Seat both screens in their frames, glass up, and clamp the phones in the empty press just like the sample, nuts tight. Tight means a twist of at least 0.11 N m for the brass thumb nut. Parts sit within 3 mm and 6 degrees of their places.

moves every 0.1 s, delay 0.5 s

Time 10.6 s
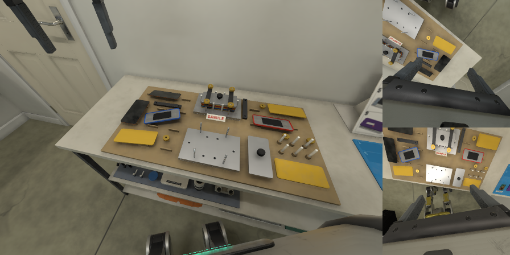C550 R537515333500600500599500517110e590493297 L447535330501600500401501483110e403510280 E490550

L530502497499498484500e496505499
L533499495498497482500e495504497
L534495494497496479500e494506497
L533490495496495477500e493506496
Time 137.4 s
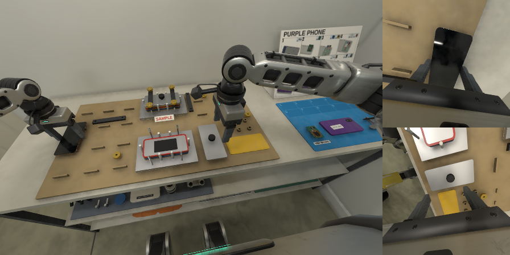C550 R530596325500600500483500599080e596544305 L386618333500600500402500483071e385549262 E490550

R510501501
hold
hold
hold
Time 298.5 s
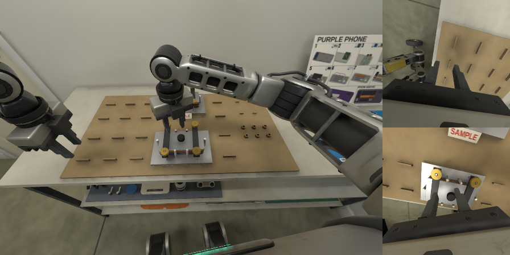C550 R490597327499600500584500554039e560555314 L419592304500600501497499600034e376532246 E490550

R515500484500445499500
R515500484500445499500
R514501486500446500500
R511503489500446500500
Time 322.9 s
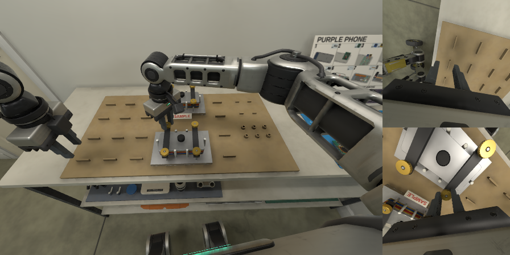C550 R481604336500600500439500421024e550545316 L419592304500600501497499600034e376532246 E490550

hold
R500500500500504500500
R500500500500524500500
R500500500500545500500
R500500500500554500500
R500500500500556500500e499502500
R500500500500556500500
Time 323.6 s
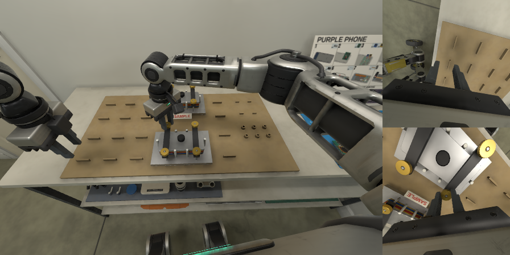C550 R481604336500600500438500421023e550545316 L419592304500600501497499600034e376532246 E490550

R500500500500557500500
R500500500500557500500
R501500500500556500500e500501500
R501500500500556500500
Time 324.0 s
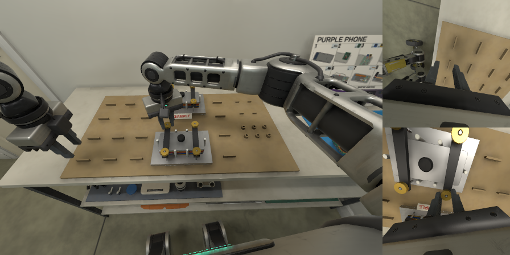C550 R481604336500600500406500466023e550546316 L419592304500600501497499600034e376532246 E490550

R501500500500557500500
R501500500500557500500
R501500500500557500500
R501500500499557500500
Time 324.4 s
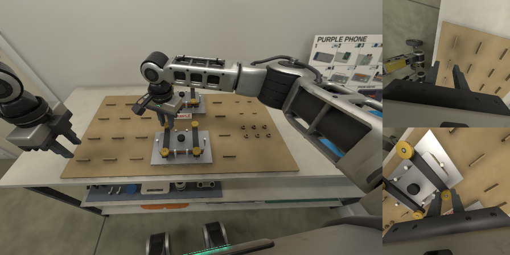C550 R481604336500600500413500549023e550548316 L419592304500600501497499600034e376532246 E490550

R501500499499557500500e500504499
R501500499500557500500
R501500499500557500500
R501500499499557500500
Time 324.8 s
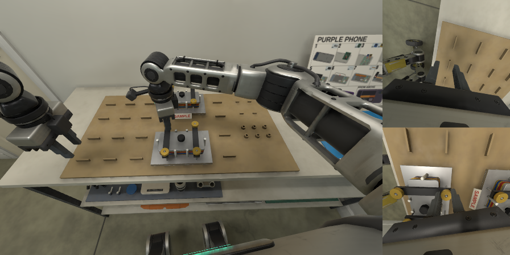C550 R481604336500600500470500595023e550550315 L419592304500600501497499600034e376532246 E490550

R501500499499556500500
R501500499499556500500e500506498
R500500499500557500500
R500500501500558500490
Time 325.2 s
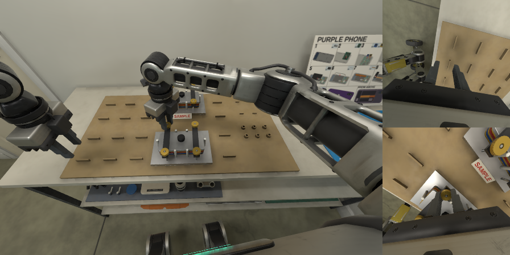C550 R481604336500600500561500579023e550552315 L419592304500600501497499600034e376532246 E490550

R501500500500558500490
R501500500500557500500e498508497
R501501500500553500490
R501501500500533500490
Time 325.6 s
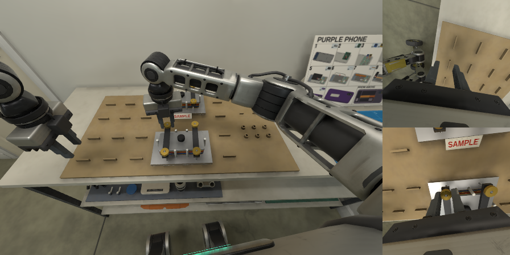C550 R481604336500600500600500506026e549555314 L419592304500600501497499600034e376532246 E490550

R500501499500512500490
R500500499
hold
hold
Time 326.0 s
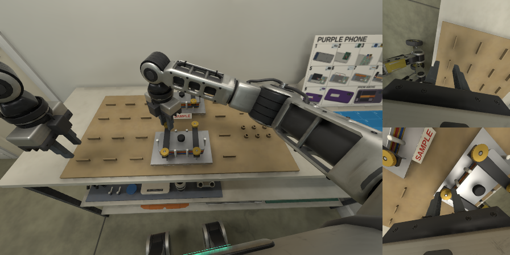C550 R481604336500600500570500428026e548559312 L419592304500600501497499600034e376532246 E490550

hold
hold
R500501499500518500500
R500501499500535500500e498503499
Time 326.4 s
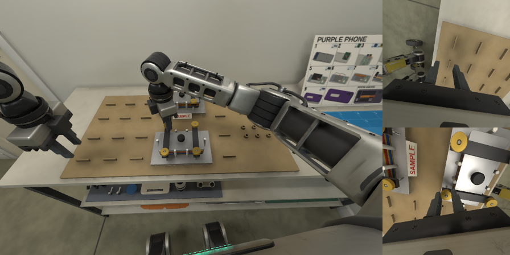C550 R481604336500600500545500411024e548561312 L419592304500600501497499600034e376532246 E490550

R501501500499527499500
R501500500499510499490
R501500499500503500490
R500500499500501500490
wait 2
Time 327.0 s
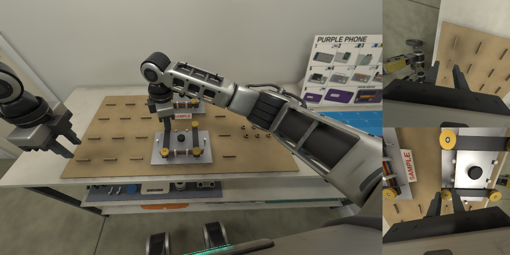C550 R481604336500600501521501402025e548561311 L419592304500600501497499600034e376532246 E490550

hold
hold
R500500499500501500515
R500500499500500500508
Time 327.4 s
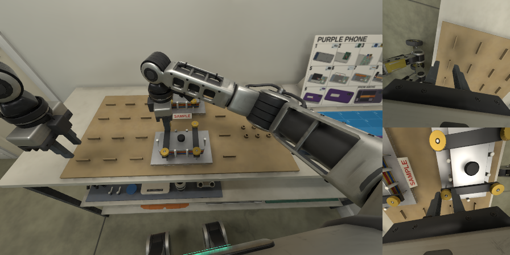C550 R481604336500600500513500401025e547561311 L419592304500600501497499600034e376532246 E490550

R500500500500500500500
hold
R500499501500496500506
R500497500500490500500
R500493500500478500500
R500489500500464500500
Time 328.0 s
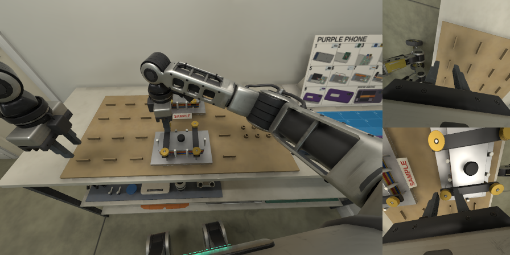C550 R481604336500600500512500401033e547562311 L419592304500600501497499600034e376532246 E490550

R501488499500455500500
R502488498500450500500
R505491495500447500500
R510495490500447500500e515491504
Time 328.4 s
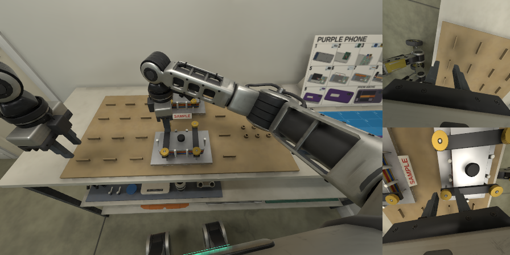C550 R481604336500600500517500401039e547561311 L419592304500600501497499600034e376532246 E490550

R514498486500447500500e520494503
R515499485500447500500e519496502
R515500484500447500500e519497501
R515500484500447499500e518495501
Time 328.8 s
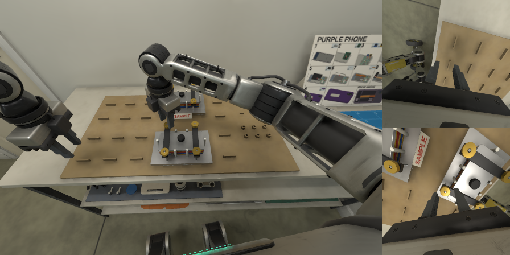C550 R481599335500600500575500433039e549557313 L419592304500600501497499600034e376532246 E490550

R515500485500447499500
R515500485499447500500
R515500484499447500500
R515500484500447499500
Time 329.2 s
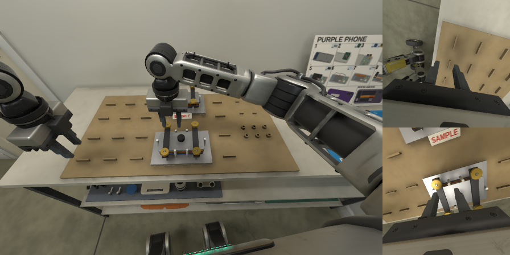C550 R487597330500600500600500509039e556554315 L419592304500600501497499600034e376532246 E490550

R515500484500447499500
R515500484500448500500
R515500484500448500500
R515500484499447500500
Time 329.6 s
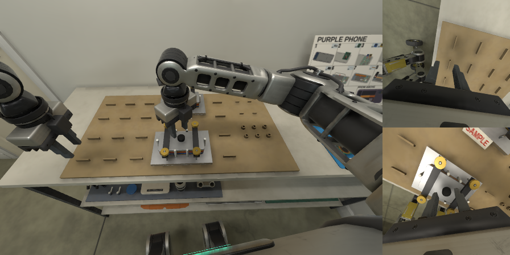C550 R493597323500600500562500579039e564552315 L419592304500600501497499600034e376532246 E490550

R514501486499447499500e514493498
R511503489500447500500e511491499
R507505493500447500500e508495499
R503507497500447500500
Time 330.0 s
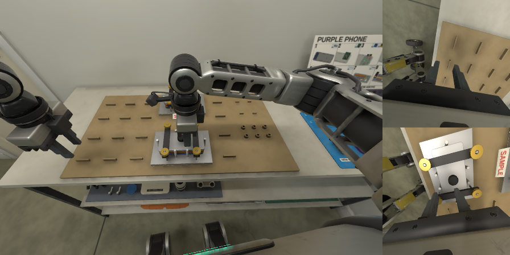C550 R499597317500600500496500600039e572551314 L419592304500600501497499600034e376532246 E490550

R501509499500448500500
R500511500500451500500
R500510501500460500500
R500507500500472500500
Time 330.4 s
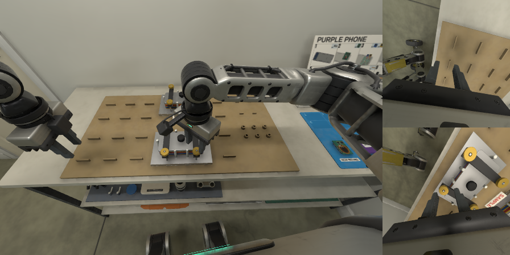C550 R506598310500600500418500558039e578548313 L419592304500600501497499600034e376532246 E490550

R500503500500484500500
R500501500
R500500500500499500479
hold
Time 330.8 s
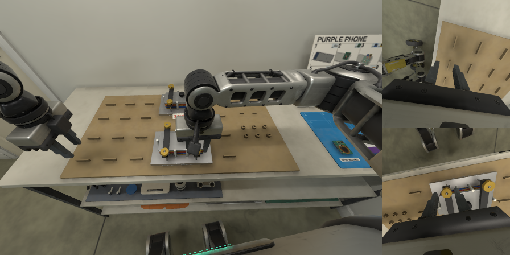C550 R507601309500600500401500483039e579548313 L419592304500600501497499600034e376532246 E490550

hold
hold
hold
R500500500500501500493
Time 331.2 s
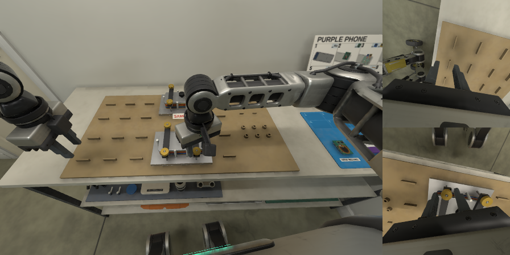C550 R507603309500600500410500456039e579548313 L419592304500600501497499600034e376532246 E490550

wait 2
R500500500500524500500
R500500500500549500500
R501500500500557500500
R501500500500557500500
R501500500500557500500e500506498
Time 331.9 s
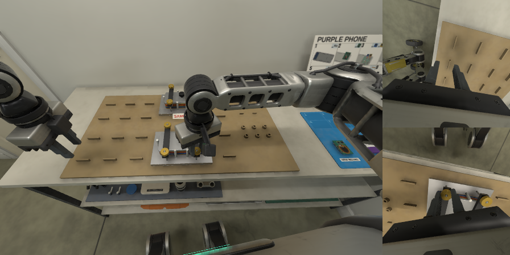C550 R507603309500600500410500456023e579548313 L419592304500600501497499600034e376532246 E490550

R501500500500558500500
R501500500500558500500
R501500500500558500500
R501500500500558500500
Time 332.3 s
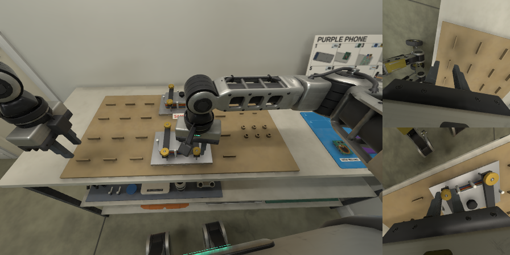C550 R507603309500600500403500523023e579551312 L419592304500600501497499600034e376532246 E490550

R501500500499558500500e499506498
R501500500499558500500
R501500500499558500500
R501500500499558500500
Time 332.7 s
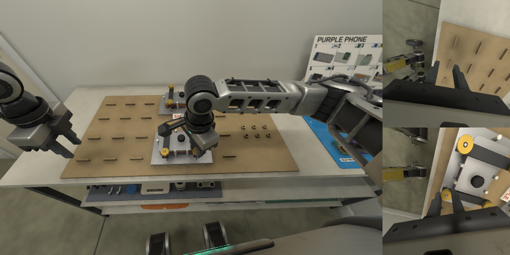C550 R507604309500600500455500589023e579554311 L419592304500600501497499600034e376532246 E490550

R501500500500558500500e499506498
R501500500500558500500e500498501
R501500500499558500500
R501500499499558500500e500502499
